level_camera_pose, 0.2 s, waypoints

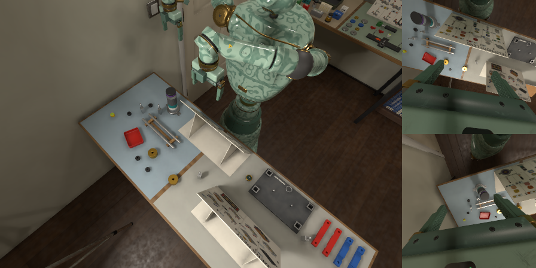R -127 711 977, 2 100 -5, 69 -5 -72, 110. L 36 648 560, 0 100 0, 76 0 -65, 110. Base. Camera 1941, 2 87 49, 100 -2 0
R468678494502600495569495428110 L509662390500600500576500435110 B500500500

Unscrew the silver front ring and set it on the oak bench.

R465681497505599487558487420110
